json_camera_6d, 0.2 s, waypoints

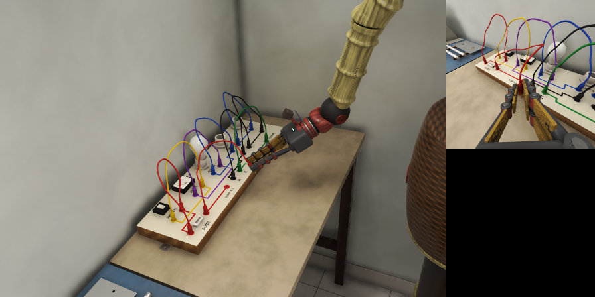R 96 45 1311, -80 55 23, -14 -55 83, 12. Base. Camera 878, -9 -83 -55
{"arm": {"position": [0.096, 0.045, 1.311], "rotation": [-0.583, -0.630, -0.513, -0.135, -0.547, 0.826], "gripper": 0.012}, "base": [0.000, 0.000, 0.000]}

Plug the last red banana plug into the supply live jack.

{"arm": {"position": [0.078, 0.060, 1.309], "rotation": [-0.407, -0.757, -0.511, 0.014, -0.564, 0.825], "gripper": 0.000}, "base": [0.000, 0.000, 0.000]}
